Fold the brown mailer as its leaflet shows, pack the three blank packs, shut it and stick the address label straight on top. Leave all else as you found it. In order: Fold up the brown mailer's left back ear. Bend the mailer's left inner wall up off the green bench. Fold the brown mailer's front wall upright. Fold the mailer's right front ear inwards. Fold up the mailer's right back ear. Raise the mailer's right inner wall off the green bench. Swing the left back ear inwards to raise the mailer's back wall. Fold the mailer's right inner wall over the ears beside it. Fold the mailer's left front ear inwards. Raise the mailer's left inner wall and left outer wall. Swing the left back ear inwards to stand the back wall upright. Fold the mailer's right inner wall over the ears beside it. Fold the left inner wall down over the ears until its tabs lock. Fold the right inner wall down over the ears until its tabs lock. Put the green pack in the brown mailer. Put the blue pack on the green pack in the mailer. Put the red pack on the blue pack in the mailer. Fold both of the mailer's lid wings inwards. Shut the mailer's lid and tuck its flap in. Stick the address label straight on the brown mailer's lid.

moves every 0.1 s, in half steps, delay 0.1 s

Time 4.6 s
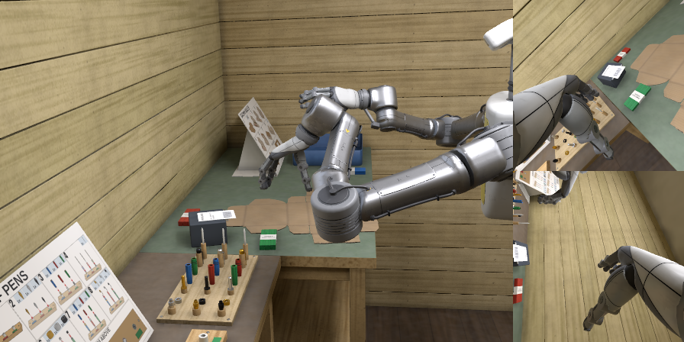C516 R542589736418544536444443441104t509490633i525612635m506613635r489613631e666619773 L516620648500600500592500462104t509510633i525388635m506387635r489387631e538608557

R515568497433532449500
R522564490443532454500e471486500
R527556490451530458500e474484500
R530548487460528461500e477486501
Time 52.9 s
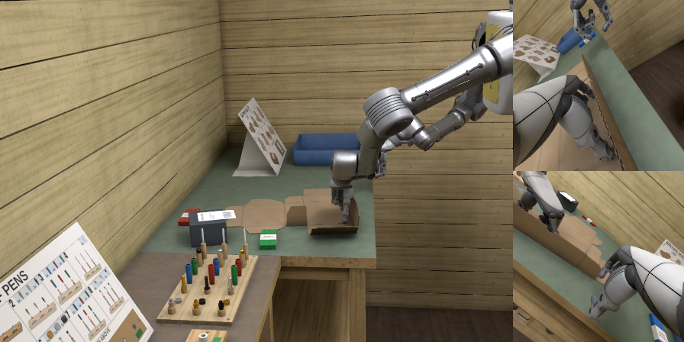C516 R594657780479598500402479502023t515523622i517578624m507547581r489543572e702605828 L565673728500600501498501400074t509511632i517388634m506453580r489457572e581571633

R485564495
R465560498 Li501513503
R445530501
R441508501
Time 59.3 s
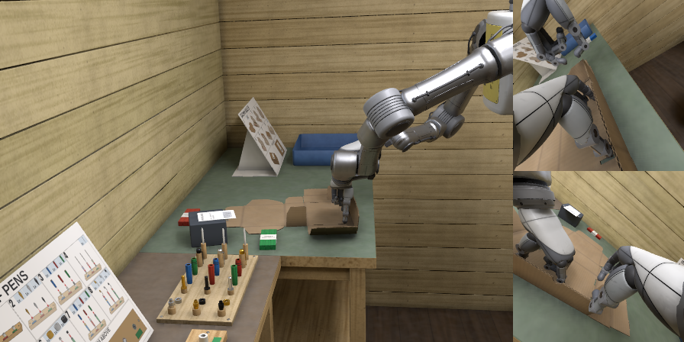C516 R570651756479598500402479502008t517534621i519568622m507547578r489544570e673617812 L565672728500600502498502400068t509508633i517395636m506453580r489457572e581572633

Rt499497501i499503501 Li501507501
Li501506501
Ri500502501
Li501506501
hold
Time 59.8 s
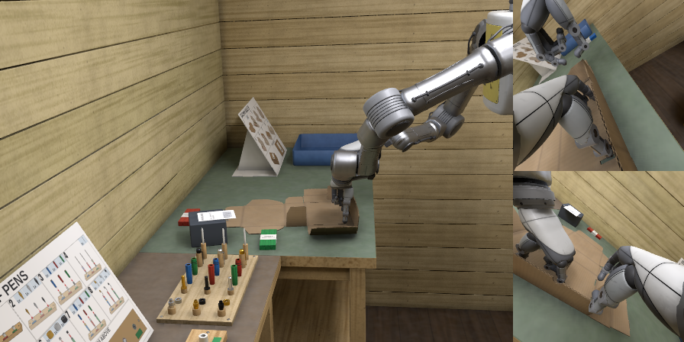C516 R570651756479598501402479502012t516531622i518571624m507547580r489544571e673617812 L565672728500600502498502400068t509508633i516394636m506453580r489457572e581572633

hold
hold
hold
Li501507502
Li501508502
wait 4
Li502507501
hold
Li502506501
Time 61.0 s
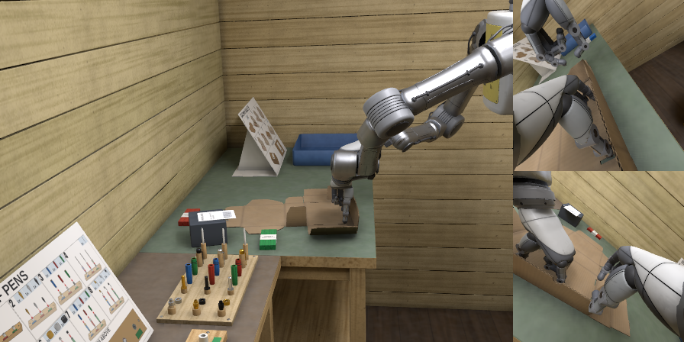C516 R570651756479598501402479502012t516531622i518571624m507547580r489544571e673617812 L565672728500600502498502400068t509508633i516394636m506453580r489457572e581572633

hold
R497486503495512498500t499496500i499503500 Li501508502
R486456509486534492500t499493500i499507500
R467456521481552488500i499506500e455516453
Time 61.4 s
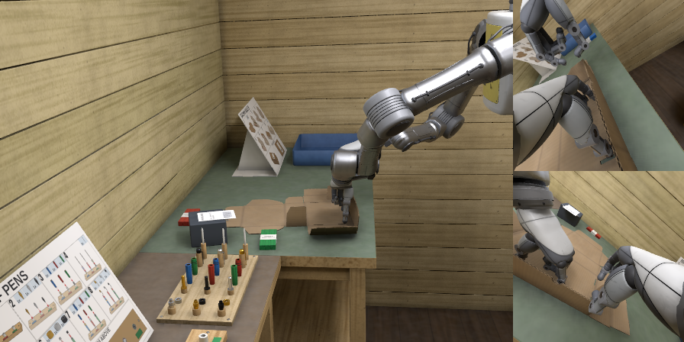C516 R569650757480598500402480506013t516530622i518572624m507547580r489544571e672617811 L565672728500600502498502400068t509508633i517394636m506453580r489457572e581572633

R441500537478560487500e445516443
R421540551478562487500e440514437 Li502508502
R413556558478562487500e436506436
R413558558479562489500e428496437
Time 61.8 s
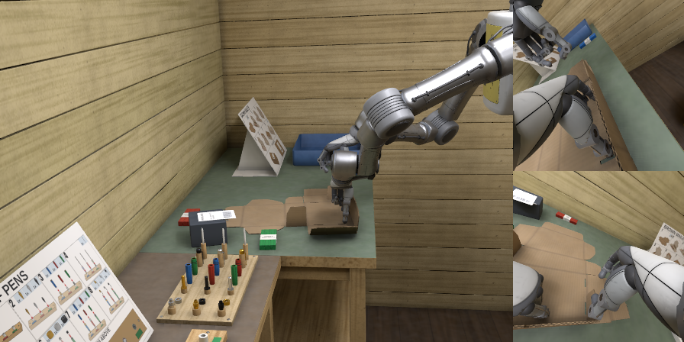C516 R558649764487599490412493547022t515524622i517577624m507547580r489544571e662621800 L565672728500600502498502400068t509508633i516394636m506453580r489457572e581572633

R414560557479562489500e420488438
R415560559479562489500e410476441 Li501507501
R415558559481560488500 Li501506501
R430546547484550491500
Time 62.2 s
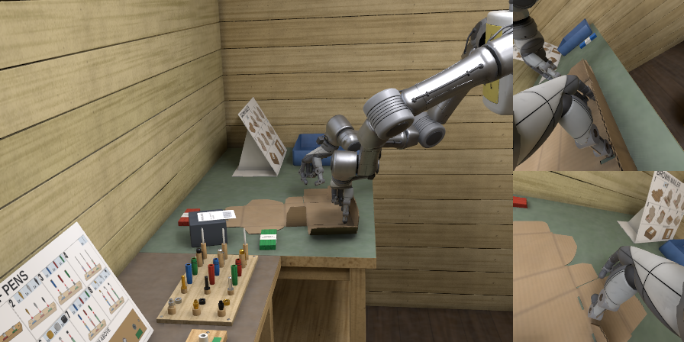C516 R539662776490597478442513581022t515524622i517578624m507547580r489544571e646618787 L565672728500600502498502400068t509508633i517394636m506453580r489457572e581572633

R466522523492526496500
R493504509500508500500
hold
hold
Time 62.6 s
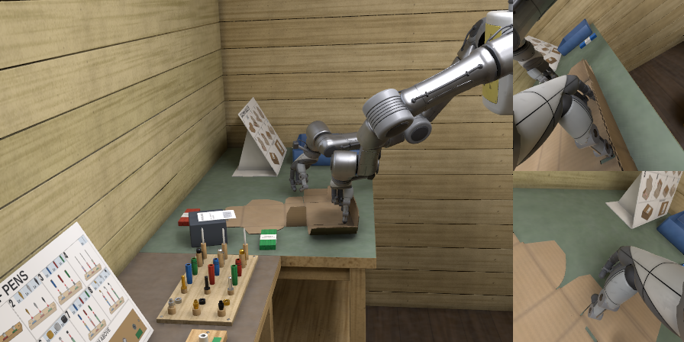C516 R530669781489596472462522590022t515524622i517578624m507547580r489544571e634613781 L565672728500600502498502400068t509508633i517394636m506453580r489457572e581572633

hold
hold
R500500500 Li501507502
R500500500
hold
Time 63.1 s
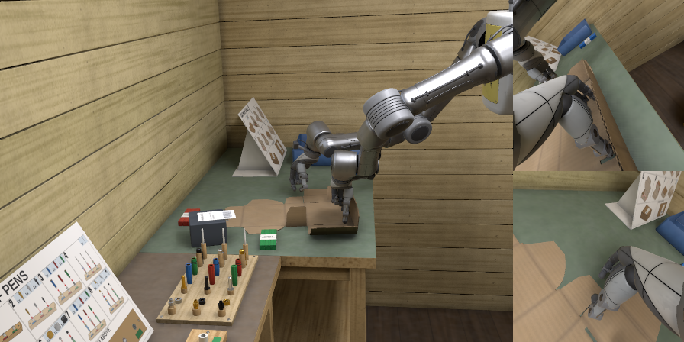C516 R530668782489596473462521590022t515524622i517578624m507547580r489544571e634613781 L565672728500600502498502400068t509508633i517394636m506453580r489457572e581572633

R500500500 Li501507501
Li501506501
Li501505501
Li501505501
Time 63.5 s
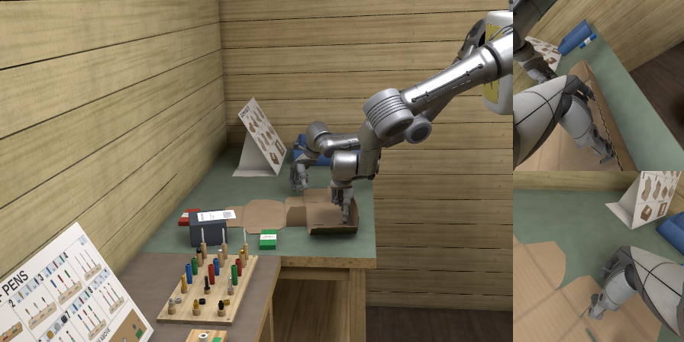C516 R530669782489596473462521590022t515524622i517578624m507547580r489544571e634612781 L565672728500600502498502400068t509508633i517394636m506453580r489457572e581572633

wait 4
Li501506501
hold
Li501507502
hold
Li501508502
hold
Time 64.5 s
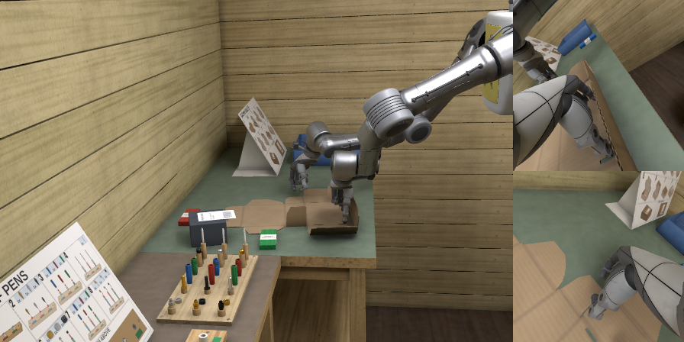C516 R530669782489596473462521590022t515524622i517578624m507547580r489544571e634612781 L565672728500600502498502400068t509508633i516394636m506453580r489457572e581572633

Li501507501
hold
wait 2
R502516499
R502530499 Li501508502
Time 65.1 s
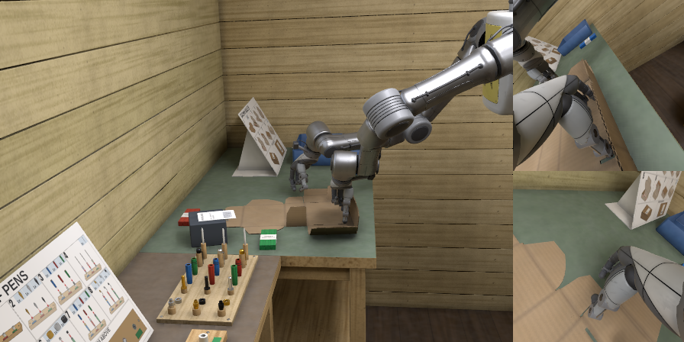C516 R530669782489596473462521590022t515524622i517578624m507547580r489544571e634612781 L565672728500600502498502400068t509508633i517394636m506453580r489457572e581572633

R502528499
R499516498
R500508494 Li501508502
R501502491
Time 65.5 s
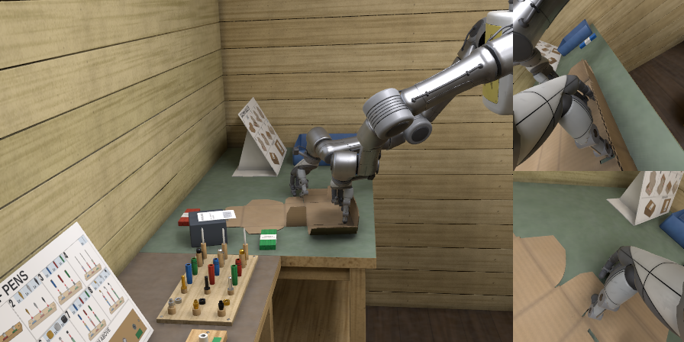C516 R530674781489596473462521590022t515524622i517578624m507547580r489544571e634613779 L565672728500600502498502400068t509508633i516394636m506453580r489457572e581572633

R502502489
R500500489498500501500
R500498494487500500500 Li501507501
R501496497477500500500 Li501506501
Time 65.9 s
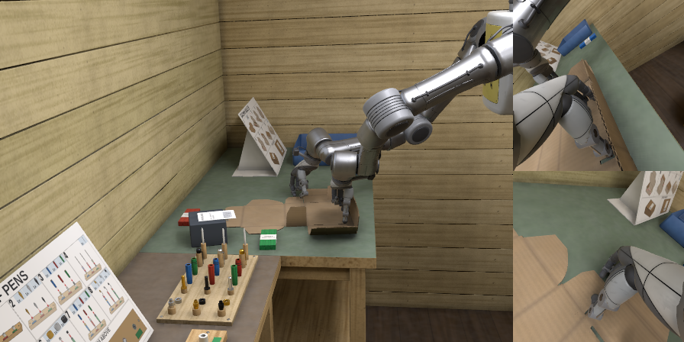C516 R530674780488596473463521590024t515524622i517580624m507547580r489544571e634613778 L565672728500600502498502400068t509508633i516394636m506453580r489457572e581572633

R500492500470500500500 Li501505501
R500488500473500501500i501496499
R499488498484500502500i501494499 Li502505501
R500484496i501493499
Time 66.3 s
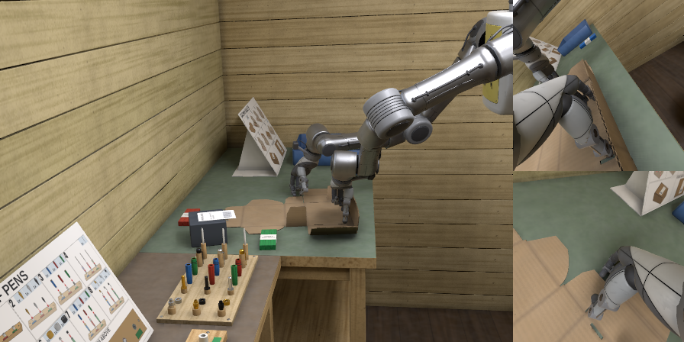C516 R530672780488589457463536585025t515524622i516582624m507547580r489544571e635613781 L565672728500600502498502400068t509508633i516394636m506453580r489457572e581572633

R501478491497498499500i501493499
R501472487i501492498 Li501506502
R502462476i501491498e494496502 Li501507502
R503458463i501490498e496498500
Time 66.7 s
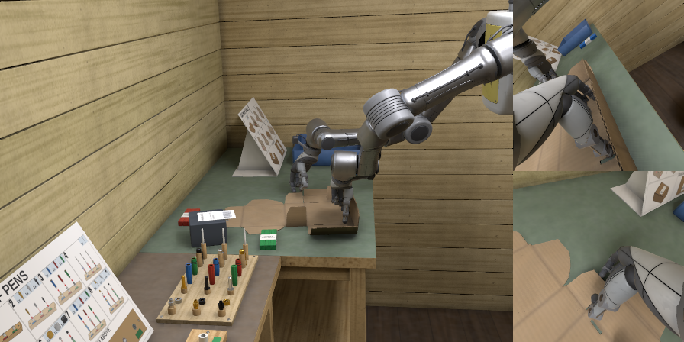C516 R530667779488588454463539584024t515524622i516582624m507547580r489544571e635613782 L565672728500600502498502400068t509508633i517394636m506453580r489457572e581572632

R507466449e497498497 Li501505501
R508482440i501490499e494498496
R507494433e493500486 Li502504501
R509502431499498498500i500499503e491498486 Li502503501
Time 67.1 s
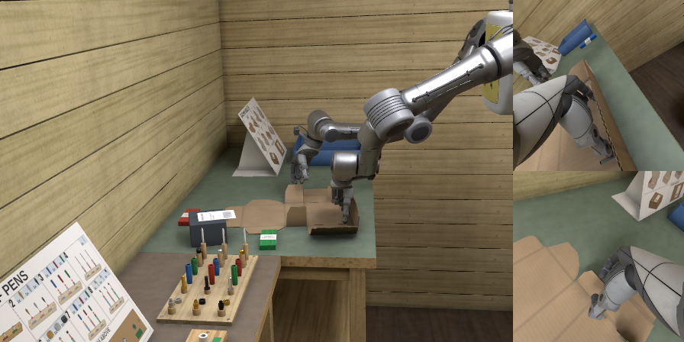C516 R530659771487588455462537585020t515524622i518572620m507547580r489544571e635613782 L565672728500600502498502400068t509508633i516394636m506453580r489457572e581572632

R506508434501500497500i499505505e488492490
R501514440503500497500i498509505e482488492
R499516445504498499500i499506502e479488491 Li501503501
R501524451i499505501e485494482 Li501503500
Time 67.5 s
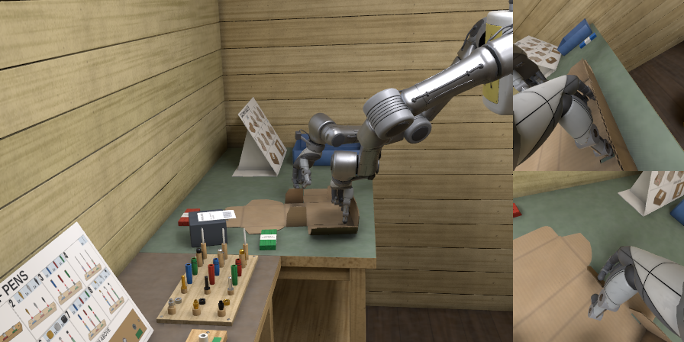C516 R531660757488589457463536585020t515524622i518573624m507547580r489544571e633612780 L565672728500600502498502400068t509507633i517393636m506453580r489457572e581572633

R501528461502500499500i499504500 Li501502500
R500532472504500500500 Li501501500
R500532483 Li501499500
R500530489 Li501497499
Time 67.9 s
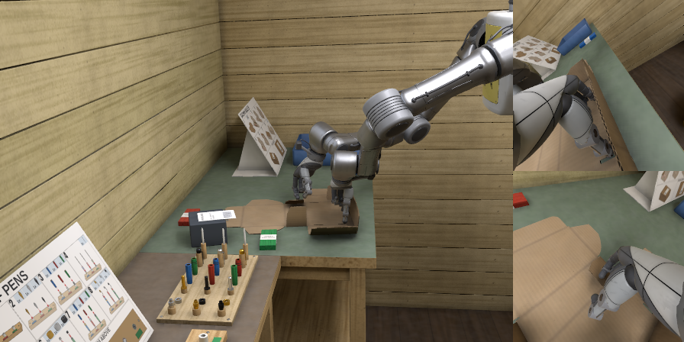C516 R531666749488591459463534586023t515524622i517578624m507547580r489544571e631612776 L565673728500600502498502400067t509508633i517395636m506453580r489457572e581572633

R500518496 Li501496499
R503502501 Li501496499
R501474515 Li501495499
R499450532502500499500 Li501495498
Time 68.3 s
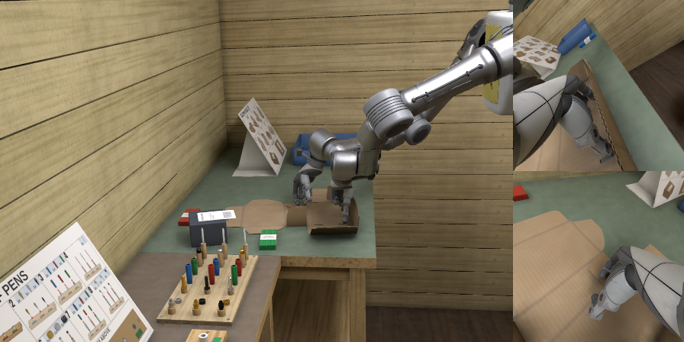C516 R531670747488591459462534586023t515524622i517579624m507547580r489544571e631612774 L565673727500600501498501400068t509507633i517392636m506453580r489457572e581572633

R501444559i500500499 Lt500499501i501495498
R502452576i500499499 Li501494498
R504460556 Lt500499500i501493497
R501462527 Li501492497
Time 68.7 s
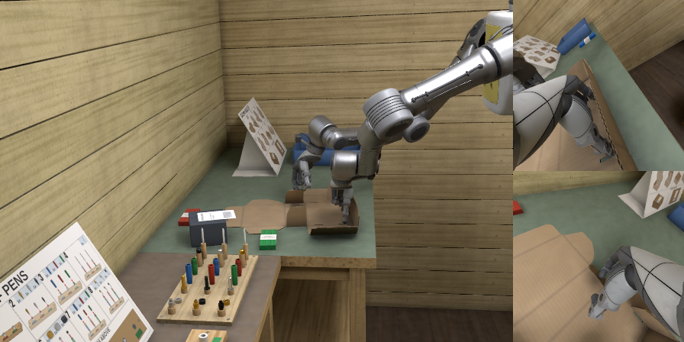C516 R531659758488591460463533587023t515524622i517578623m507547580r489544571e632611781 L565673727500600501498501400067t509506633i517392636m506453580r489457572e581572633

R500460511 Lt500499500i501491497
R501458508 Li501490497
R500472506
Li501493497
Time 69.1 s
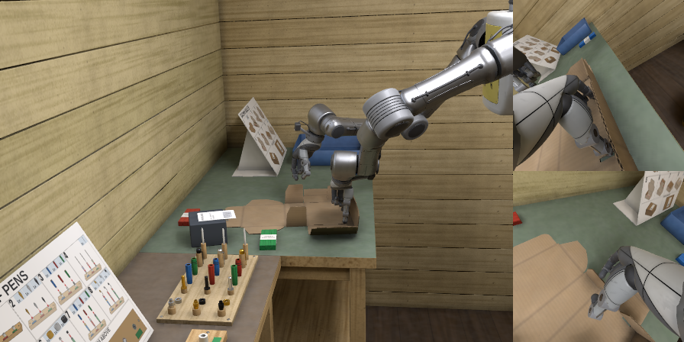C516 R531651762488591460462533587023t515524622i517578623m507547580r489544571e632610785 L565673727500600501498501400069t509506633i517388634m506453580r489457572e581572633

R501500502 Li500497499
Li500498499
Li500500499
Li500501500
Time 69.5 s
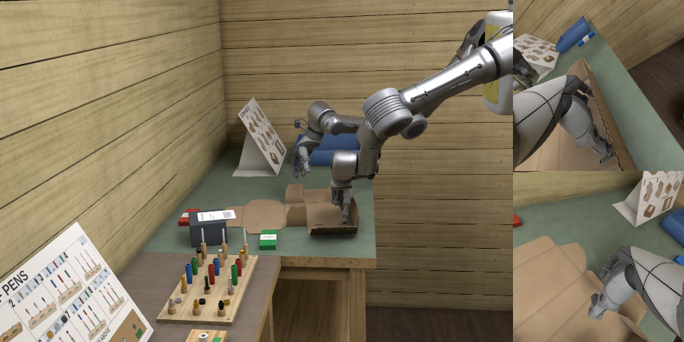C516 R531650763488591460462533587023t515524622i517578623m507547580r489544571e632609785 L565673728499600499498499400073t509507633i517383632m506453580r489457572e581572634

Li500502501
Li500504502
Li500507502
Li500509503
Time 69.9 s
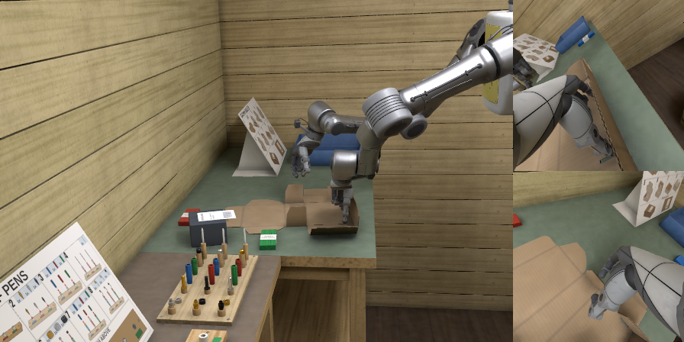C516 R531650763488591460462533587023t515524622i517578623m507547580r489544571e632609785 L565673728499600499498499400073t509507633i517384632m506453580r489457572e581571634

Li500510503
Li500512504
Li500514504
Li500515504
Li500516504
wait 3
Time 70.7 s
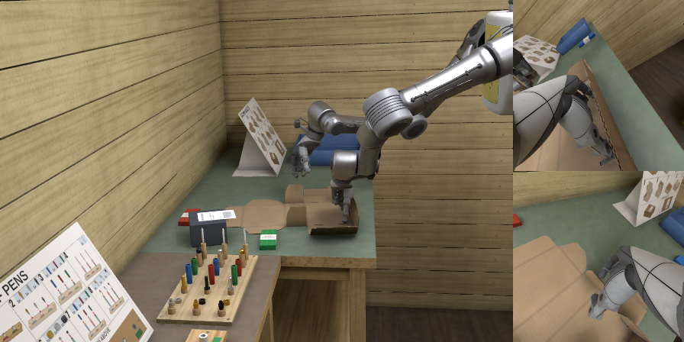C516 R531650763488591460462533587023t515524622i517578623m507547580r489544571e632609785 L565673728500600501497501400072t509509633i516388634m506453580r489457572e581572633

Li501514503
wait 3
R528518535503502501500
R554536572507504502500
R567542588509506501500
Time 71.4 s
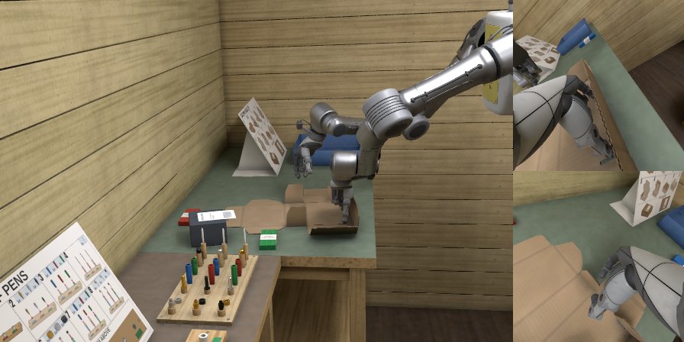C516 R535652768488592462463531588023t515524622i517578623m507547580r489544571e634611787 L565673728500600501498501400072t509509633i516389634m506453580r489457572e581572633

R565542589508506499500 Li501513503
R563544585508504499500e565514549
R563544583509504501500e565510549
R563544585509506501500e565510542
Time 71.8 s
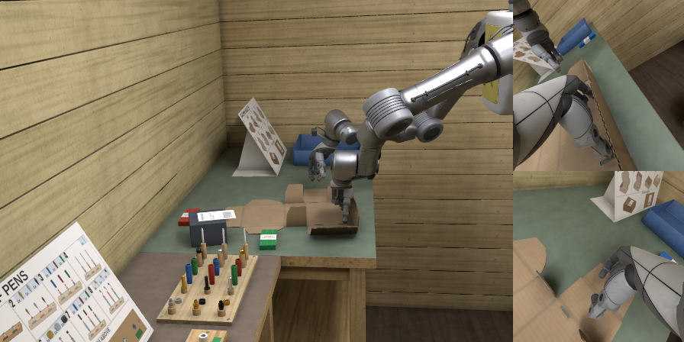C516 R548662787486594468466526591023t515524622i517578623m507547580r489544571e649616797 L565673728500600501498501400072t509509633i516389634m506453580r489457572e581572633

R559540580508506499500e558508536
R537524548 Li502513503
hold
R499498498
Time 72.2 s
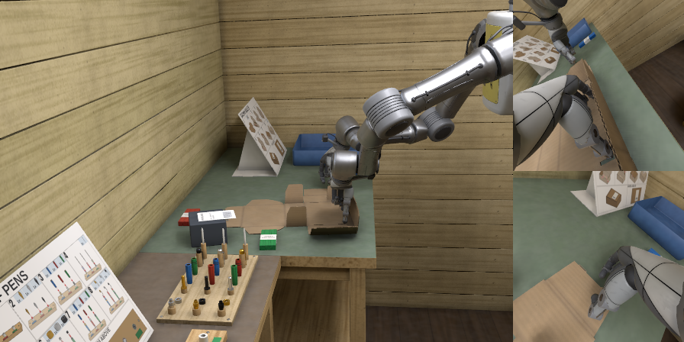C516 R558669801485595473469522593023t515524622i517578623m507547580r489544571e662618805 L565673728499600501498501400072t509509632i516389634m506453580r489457572e581572633

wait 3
R501498497
hold
R501498497
hold
Li501513503
hold
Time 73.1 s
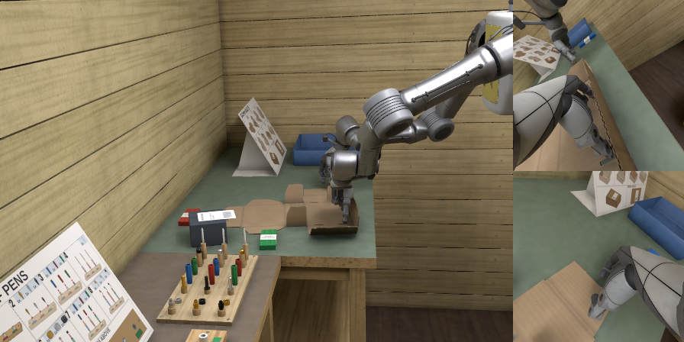C516 R558669801485595473469522593023t515524622i517578623m507547580r489544571e662618805 L565673728500600501498501400072t509509632i516389634m506453580r489457572e581572633

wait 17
R501514497
R501530497
R501528497
R500516496
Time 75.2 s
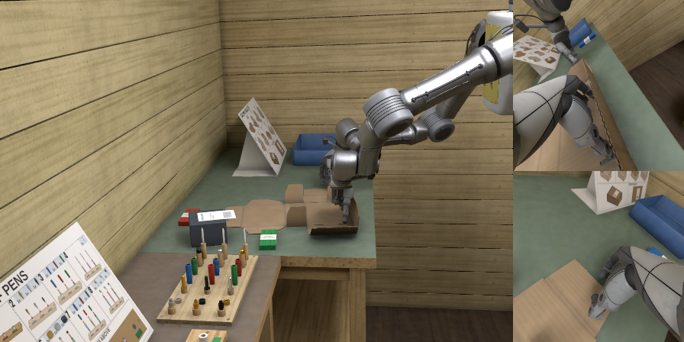C516 R558672801486595473469522593023t515524622i517578623m507547580r489544571e662618804 L565673728500600501498501400072t509509632i516389634m506453580r489457572e581572633

R501508491
R501502487
R499498485
R500498489
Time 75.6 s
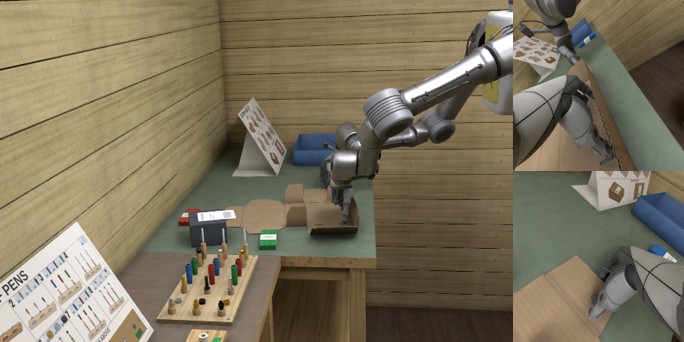C516 R558674799486595473469522593022t515524622i517578623m507547580r489544571e662619803 L565673728500600501498501400072t509509632i516389634m506453580r489457572e581572633

R500496494490500502500
R499492498477500502500i500498500
R500490500473498501500i500496500
R500486500473498501500
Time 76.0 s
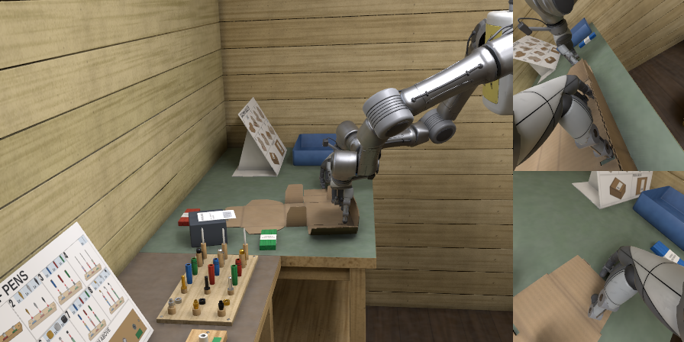C516 R558673798485593466470529591024t515524622i516581624m507547580r489544571e663619803 L565673728500600501498501400072t509509632i516389634m506453580r489457572e581572633

R499484498483500500500i501494499
R499484496i501493499
R499482492i501492499e495492508
R498478490
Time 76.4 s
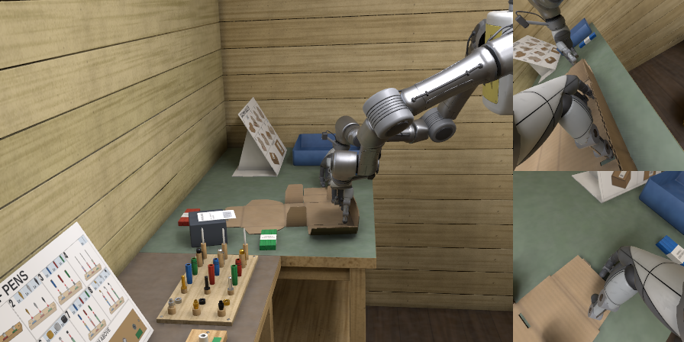C516 R558670799485588454469540587024t515524622i516581624m507547580r489544571e663618805 L565673728500600501498501400072t509509632i516390635m506453580r489457572e581572633

R499472485i501491498
R499470479
R500470470i502490498
R499474464
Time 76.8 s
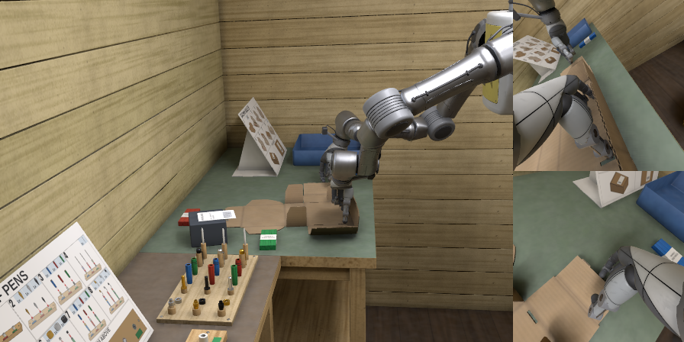C516 R558665797484588455470539587024t515524622i516581624m507547580r489544571e663617806 L565673728500600501498501400072t509510632i516390635m506453580r489457572e581572633

R499482458i502490498
R499490456497498499500
R500498453
R500502455i499497502 Li502512503
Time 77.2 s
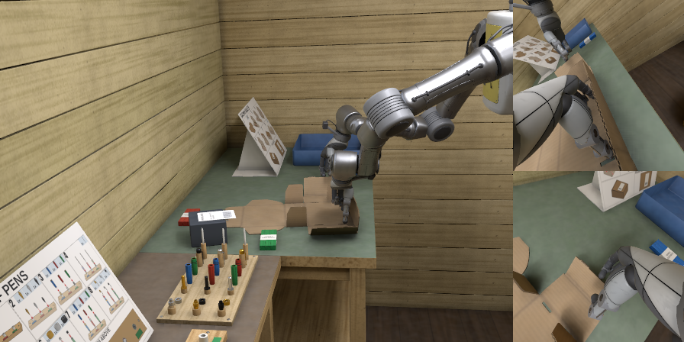C516 R558659792483588455469539587020t515524622i519573621m507547580r489544571e661618804 L565673728500600502498502400072t509510632i516390635m506453580r489457572e581572633

R502502454i498502504
R505504462498500501500i498507505
R521510492496506512500i497510506
R539516524493510526500i497511505e583520512
